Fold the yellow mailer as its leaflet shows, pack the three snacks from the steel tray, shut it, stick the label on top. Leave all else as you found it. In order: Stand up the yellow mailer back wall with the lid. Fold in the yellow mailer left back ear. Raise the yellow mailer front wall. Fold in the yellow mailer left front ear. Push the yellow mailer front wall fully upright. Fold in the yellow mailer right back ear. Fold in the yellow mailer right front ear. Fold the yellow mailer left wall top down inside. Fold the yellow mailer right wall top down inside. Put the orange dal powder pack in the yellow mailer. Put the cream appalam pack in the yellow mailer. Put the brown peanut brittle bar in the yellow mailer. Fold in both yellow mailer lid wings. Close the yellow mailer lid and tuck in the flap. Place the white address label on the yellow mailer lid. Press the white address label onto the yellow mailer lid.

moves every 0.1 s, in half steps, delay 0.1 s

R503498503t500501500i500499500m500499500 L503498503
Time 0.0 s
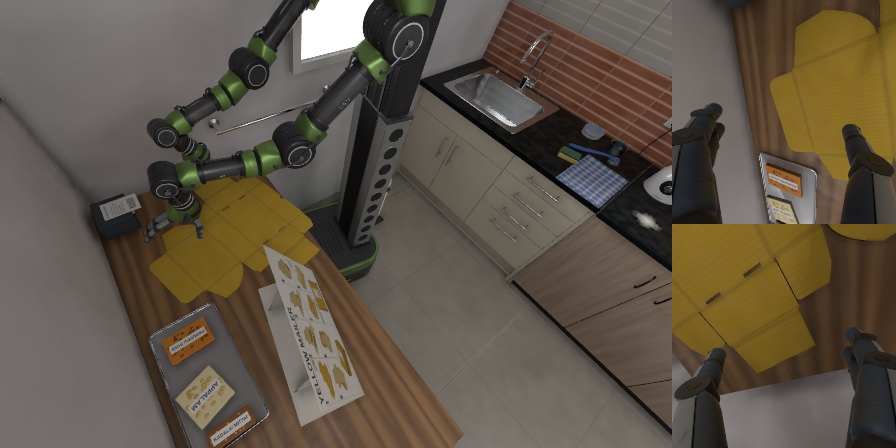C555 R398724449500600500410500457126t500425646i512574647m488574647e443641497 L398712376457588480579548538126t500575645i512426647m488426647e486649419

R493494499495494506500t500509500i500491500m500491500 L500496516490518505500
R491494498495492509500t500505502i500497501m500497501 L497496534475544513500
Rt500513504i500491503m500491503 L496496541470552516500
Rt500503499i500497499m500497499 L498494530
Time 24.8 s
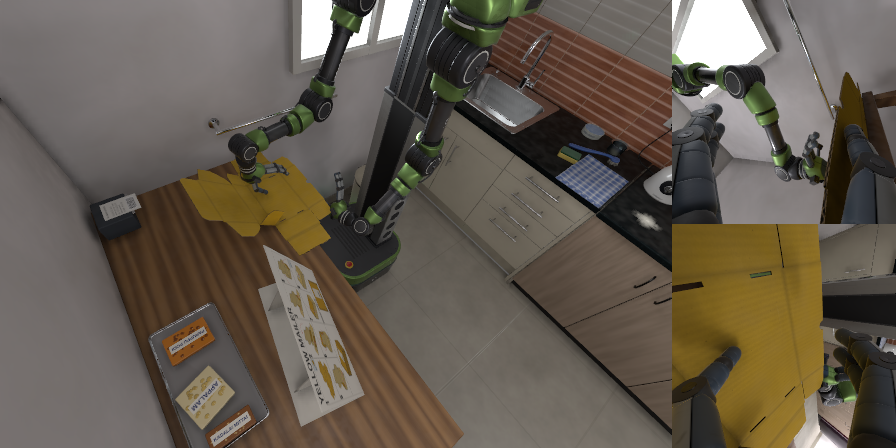C555 R461735460558574534565433537103t500443647i512563647m488563647e498678511 L512734463449452571431572500126t500577644i512426647m488426647e598685457

Rt500487497 L454444504496494514500
Rt500485497 L447446486504488512500t500496502
Rt500483497 L442456472516476507500t500495503
Rt500482496 L435466467528466503500
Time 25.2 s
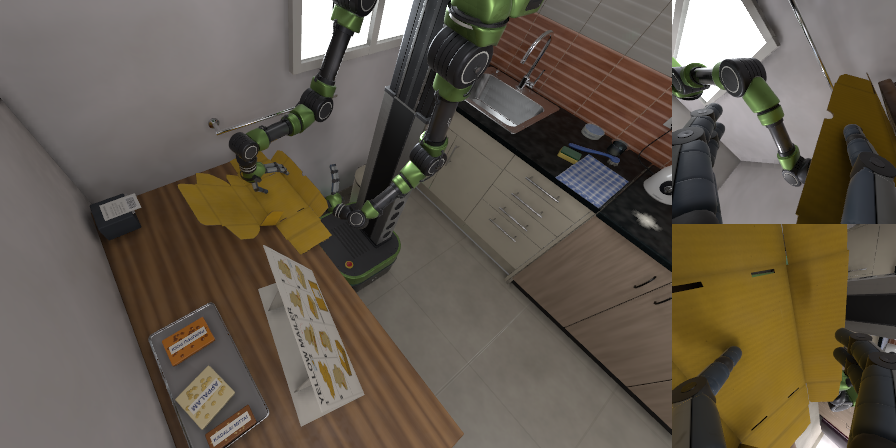C555 R461734460557575534565434537103t500443646i512563647m488563647e499678511 L505726463449450570427569496126t500577645i512426647m488426647e602684457

Rt500481496 L430480464535454495500t500496502
Rt500483495 L430490464538452487500
Rt500482495 L452500475528464487500
L479502486515484493500t500503499
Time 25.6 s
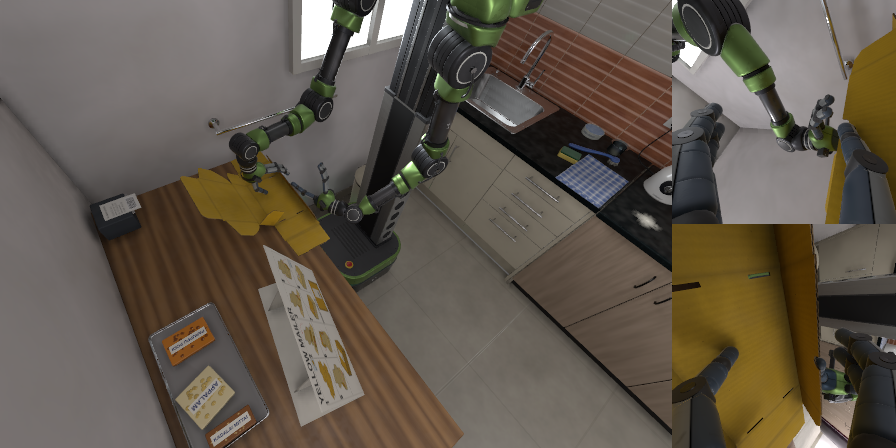C555 R462735460558575534565433537107t500439646i512563647m488563647e499678511 L493722457433441544432573493126t500571648i512426647m488426647e603684454

Rt500482495 L515502506489508506500t500504498
Rt500481494 L541500519473528514500t500505498
L558506530464542516500t500506497
L560514534462546510500t500506497
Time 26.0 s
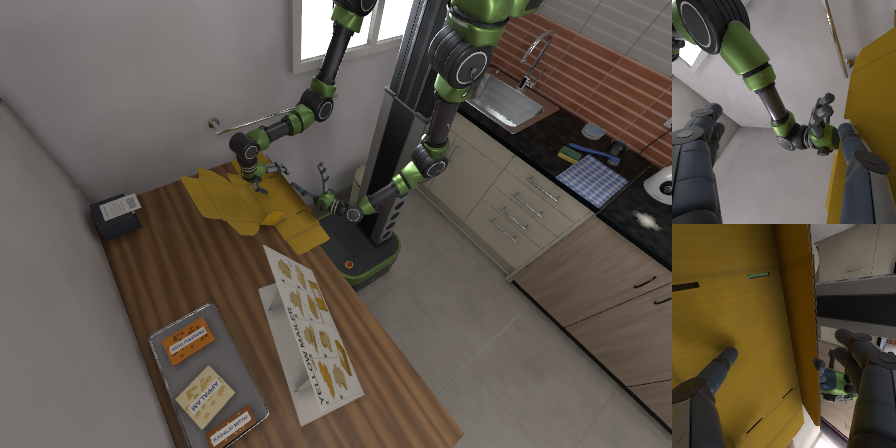C555 R462735460558575534565433537107t500439646i512563647m488563647e499678512 L496722458437441551429570492126t500572647i512426647m488426647e603684454

Rt500480493 L558526533471538503500
L551534528480528498500t500504498
Rt500479493 L535528521490516498500
Lt500500501
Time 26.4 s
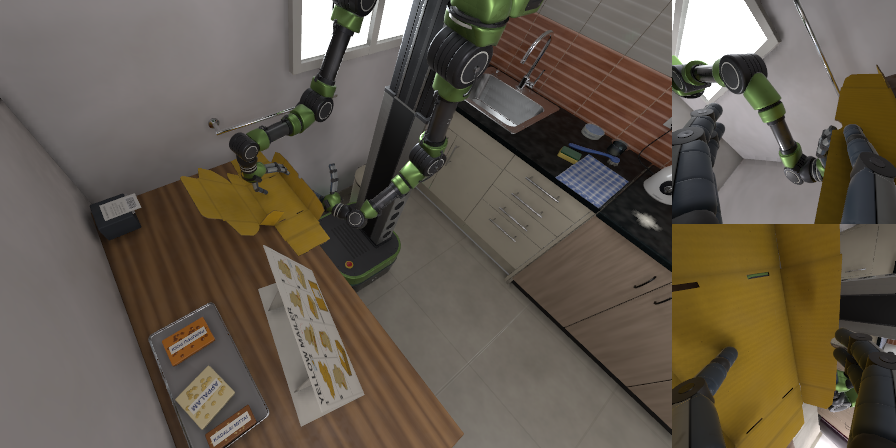C555 R462735460558574534565433537107t500438646i512563647m488563647e499678512 L506726464451450571426568497126t500577644i512426647m488426647e601684457

Rt500478493 Lt500498501
hold
Rt500478492
Rt500477492 L502500493497502497500t500495500i500504500m500504500
L516498462490506478500t500490500i500509500m500509500
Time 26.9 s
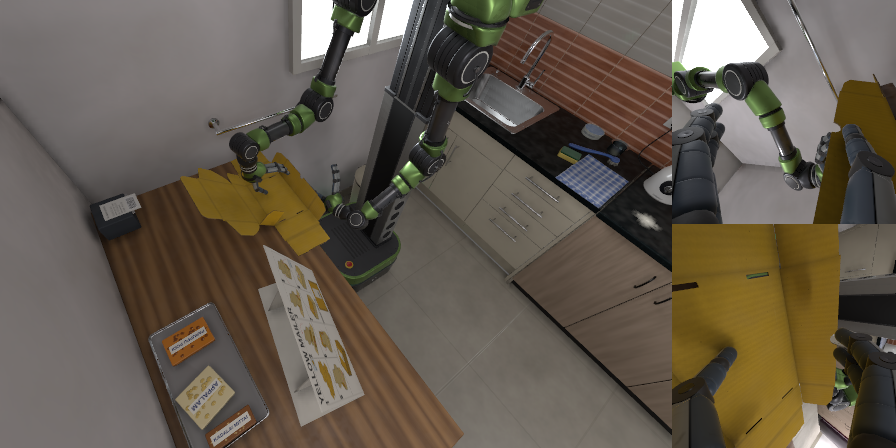C555 R462734460558574534565433537108t500438646i512563647m488563647e499678512 L507727465452450572426568497126t500576645i512426647m488426647e601684457

L534496424481510457500t500492503i500506502m500506502
Rt500477492 L543494397473510437500t500498500i500501500m500501500
Rt500476492 L544492388467506427500t500496499i500504499m500504499
L539488389462502415500t500499499i500502499m500502499
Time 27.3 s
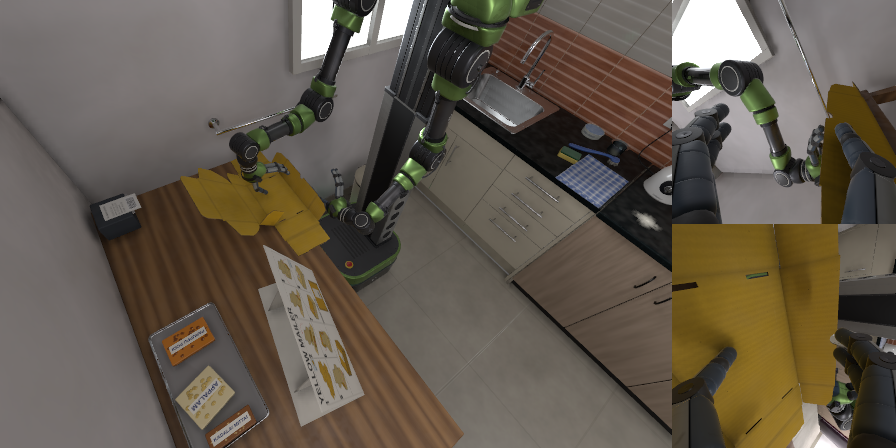C555 R462734460558574534565433537108t500438646i512563647m488563647e499678512 L512727455448467578440580494118t500568647i512432648m488432648e602683463

Rt500476491 L530484397461498413500t500497499i500503499m500503499
L509486428467494434500t500494501i500504501m500504501
L487488464478492466500t500483502i500512502m500512502
Rt500476491 L465484485488490492500t500496501i500503501m500503501
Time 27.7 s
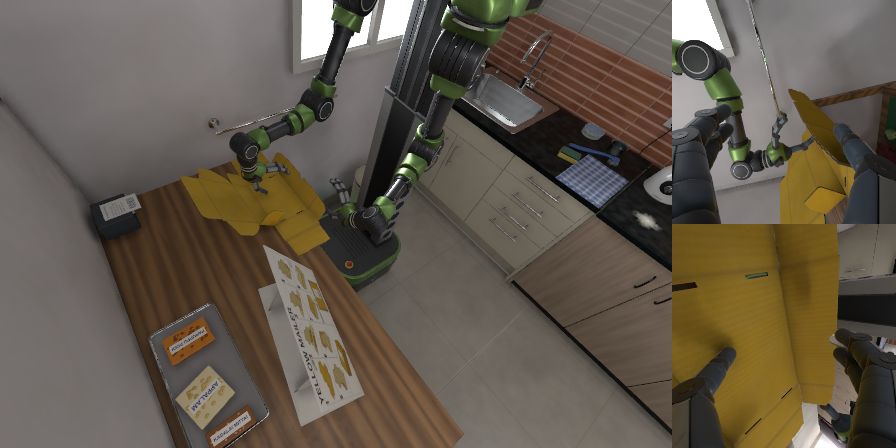C555 R462734460558574534565433537109t500437646i512563647m488563647e499678512 L517726438442511580483595475111t500564646i512436647m488436647e600683467

L451474483494492505500t500504499i500498499m500498499
L440468479t500510498
Rt500475491 L432470480498500507500t500508498
L425478496497504505500t500506498
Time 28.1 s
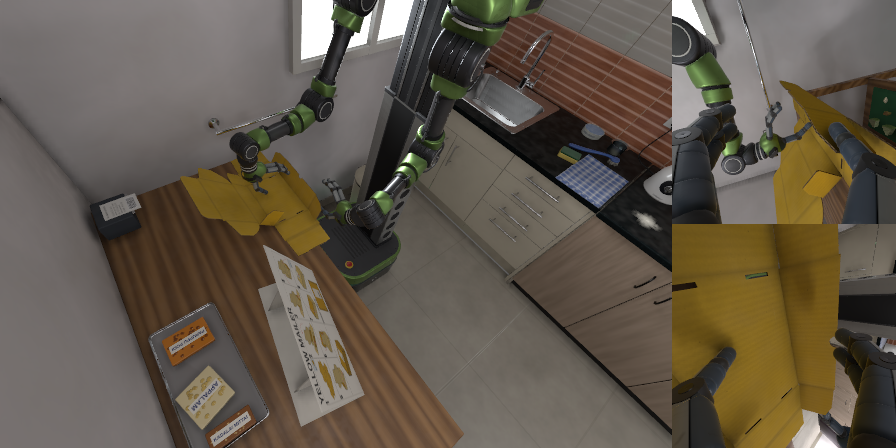C555 R462734460558574534565433537109t500437646i512563647m488563647e499678512 L511722435438517577487594469105t500561646i512439647m488439647e600684464

Rt500475490 L420488515497506505500t500504499
L427498540497506505500
L441506560497506505500t500501500
L460516575497506505500t500499500
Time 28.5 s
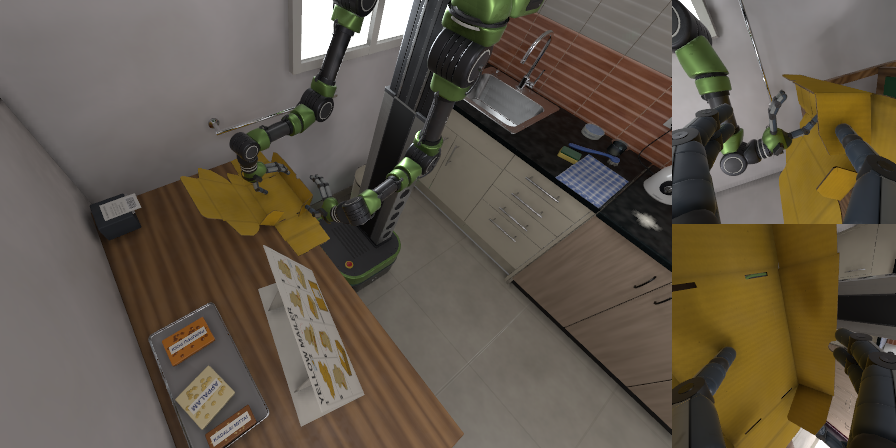C555 R462734460558574534565433537109t500437646i512563647m488563647e499678512 L498719436440517578483593467112t500567645i512437647m488437647e596685457

L477522583498506504500
Rt500474490 L497534582498506504500t500498501
L509540575497506503500
L512532550t500498501
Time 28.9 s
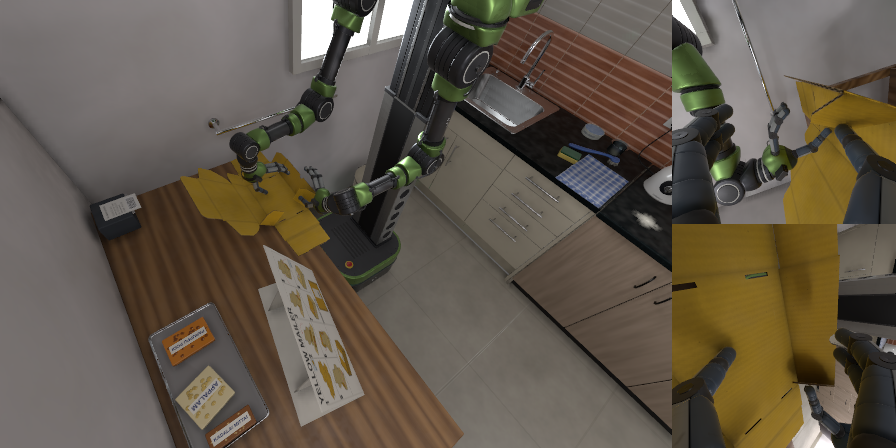C555 R462734460558574534565433537109t500437646i512563647m488563647e499678512 L494722450443516580479592466112t500566645i512437647m488437647e600684457

L505512522
L496466485500496497500
L487424462501492492500t500499500
Rt500474489 L482390443500490487500
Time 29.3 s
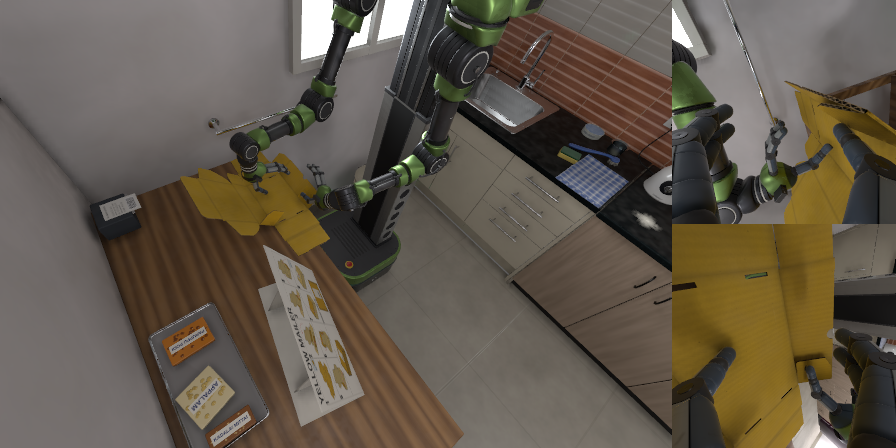C555 R462734460558574534565433537109t500437646i512563647m488563647e499678512 L495725455444517581478591465110t500565646i512437647m488437647e604684458

L486388434500488484500
L516428418500486484500
Rt500474490 L549476402501486482500
L575514389501486482500
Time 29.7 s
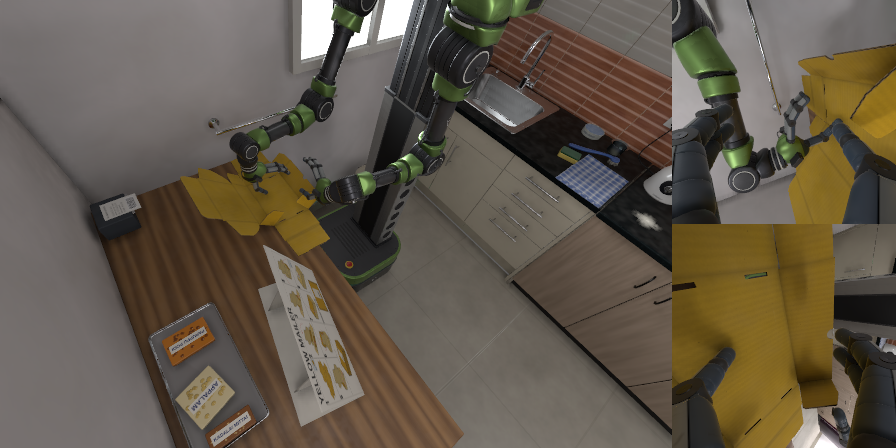C555 R462734460558574534564433537110t500436645i512563647m488563647e499678512 L494708444439522576488592464109t500564646i512437647m488437647e600684457

Rt500473490 L583526382501486482500
L587530381499486480500
L585532383501486479500
L583544387501486479500
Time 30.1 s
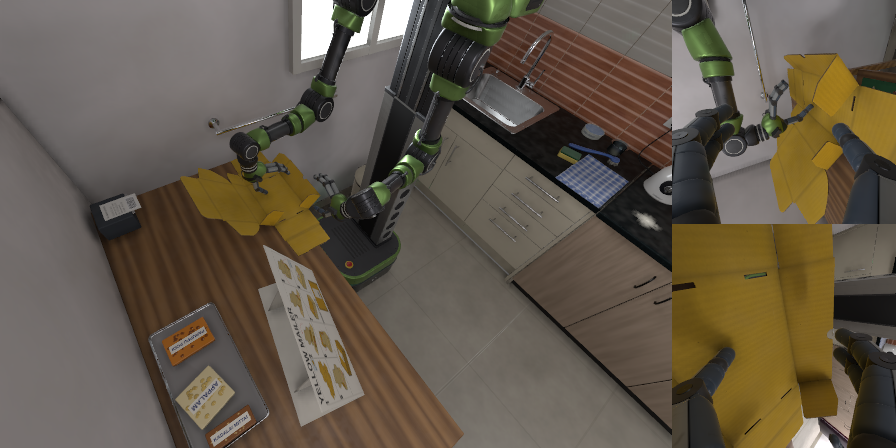C555 R463734460558574534565433537110t500436645i512563647m488563647e499678512 L508710425436529571501593464109t500564646i512437647m488437647e596685459

L577560392501486479500
L565592412502486480500
L551620433503488482500
L540640450505488483500
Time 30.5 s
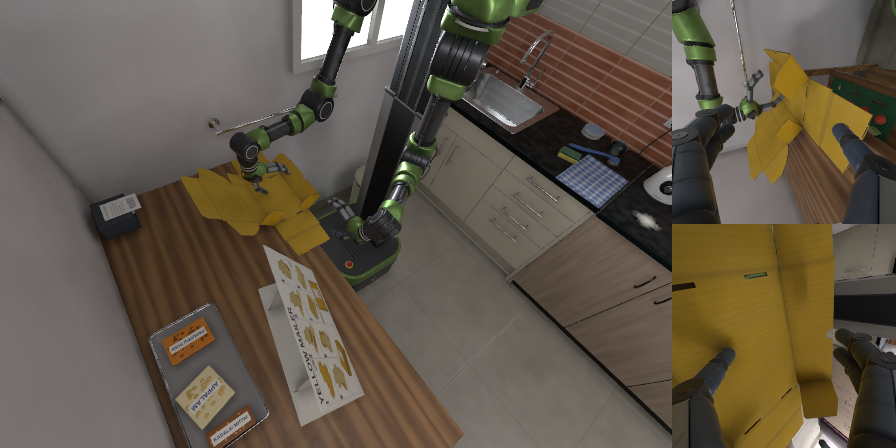C555 R463734460558574534565433537110t500436646i512563647m488563647e499678512 L522720406433536565515593465109t500564646i512437647m488437647e590685455

R501522504503500495500 L535648457506490485500
L533650458505488483500
L533644461503490485500
L521600472501492489500
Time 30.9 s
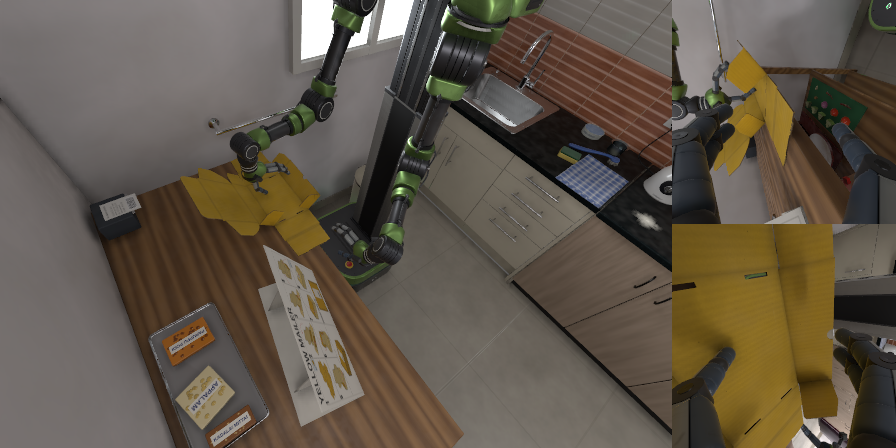C555 R463734460557575534565433537110t500436646i512563647m488563647e499678512 L529744398432538563525592471109t500564646i512437647m488437647e587686447

L512552486
Rt500473489
hold
hold
